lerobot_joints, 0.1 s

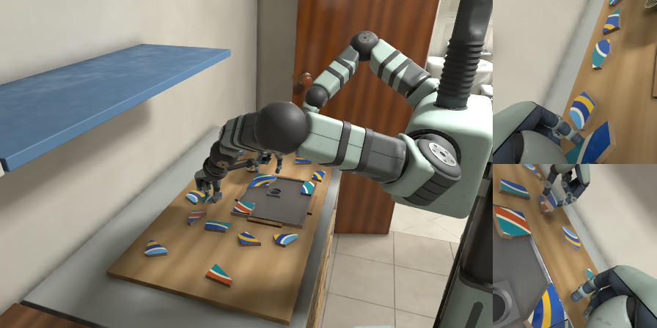R joints 123 21 42 111 20 16 -40, 518 -37 73, 7 7 -100, 82 56 10, 36, tips 12 6 104, 13 72 105, 6 37 62, -8 34 55. L joints 120 37 44 96 29 1 -53, 585 187 76, 0 0 -100, -92 40 0, 13, tips 14 -22 104, 14 -57 105, 5 -38 53, -9 -36 47. Torso joints 720. Base. Camera 67 920 639, 43 -78 -46, -88 -48 0
{"right_j1.pos": 122.7, "right_j2.pos": 21.2, "right_j3.pos": 42.0, "right_j4.pos": 111.5, "right_j5.pos": 19.7, "right_j6.pos": 15.8, "right_j7.pos": -40.4, "right_grip.pos": 45, "right_thumb_x.pos": 12.4, "right_thumb_y.pos": 5.6, "right_thumb_z.pos": 104.4, "right_index_x.pos": 12.5, "right_index_y.pos": 71.6, "right_index_z.pos": 105.4, "right_middle_x.pos": 5.7, "right_middle_y.pos": 36.6, "right_middle_z.pos": 62.5, "right_ring_x.pos": -8.2, "right_ring_y.pos": 33.9, "right_ring_z.pos": 55.4, "left_j1.pos": 119.5, "left_j2.pos": 37.1, "left_j3.pos": 43.6, "left_j4.pos": 96.3, "left_j5.pos": 29.2, "left_j6.pos": 1.2, "left_j7.pos": -53.2, "left_grip.pos": 16, "left_thumb_x.pos": 13.6, "left_thumb_y.pos": -21.9, "left_thumb_z.pos": 104.2, "left_index_x.pos": 13.6, "left_index_y.pos": -57.0, "left_index_z.pos": 105.0, "left_middle_x.pos": 5.4, "left_middle_y.pos": -37.7, "left_middle_z.pos": 53.2, "left_ring_x.pos": -8.5, "left_ring_y.pos": -35.6, "left_ring_z.pos": 47.4, "t1.pos": 719.7, "forward.pos": 0.0, "left.pos": 0.0, "turn_left.pos": 0.0}

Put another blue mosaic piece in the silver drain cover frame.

{"right_j1.pos": 123.4, "right_j2.pos": 26.8, "right_j3.pos": 38.3, "right_j4.pos": 111.0, "right_j5.pos": 10.9, "right_j6.pos": 4.3, "right_j7.pos": -58.4, "right_grip.pos": 41, "right_thumb_x.pos": 12.4, "right_thumb_y.pos": 6.6, "right_thumb_z.pos": 104.4, "right_index_x.pos": 12.5, "right_index_y.pos": 70.0, "right_index_z.pos": 105.4, "right_middle_x.pos": 5.7, "right_middle_y.pos": 36.6, "right_middle_z.pos": 62.6, "right_ring_x.pos": -8.1, "right_ring_y.pos": 33.9, "right_ring_z.pos": 55.5, "left_j1.pos": 119.7, "left_j2.pos": 29.1, "left_j3.pos": 47.6, "left_j4.pos": 102.6, "left_j5.pos": 41.3, "left_j6.pos": 13.6, "left_j7.pos": -27.2, "left_grip.pos": 0, "left_thumb_x.pos": 14.9, "left_thumb_y.pos": -35.6, "left_thumb_z.pos": 100.3, "left_index_x.pos": 15.1, "left_index_y.pos": -43.4, "left_index_z.pos": 101.1, "left_middle_x.pos": 5.4, "left_middle_y.pos": -37.7, "left_middle_z.pos": 53.1, "left_ring_x.pos": -8.5, "left_ring_y.pos": -35.6, "left_ring_z.pos": 47.2, "t1.pos": 719.7, "forward.pos": 0.0, "left.pos": -0.2, "turn_left.pos": 0.0}
